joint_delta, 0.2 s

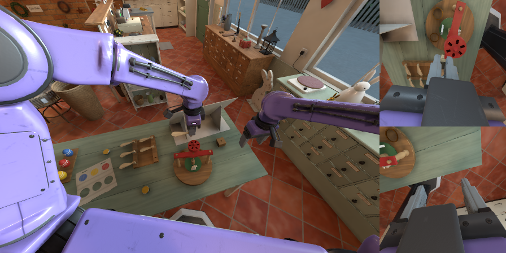R joints 142 45 38 118 -40 -79 55, 440 -210 1069, 0 0 -100, 32 -95 0, 70. L joints 151 1 35 104 -4 -64 -14, 447 44 1095, 0 0 -100, -97 -25 0, 11. Torso joints 821. Base. Camera 125 10 1530, 62 8 -78, 13 -99 0

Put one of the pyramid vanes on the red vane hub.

R501500500502500500501500 L517503503534495520504490 B500500500
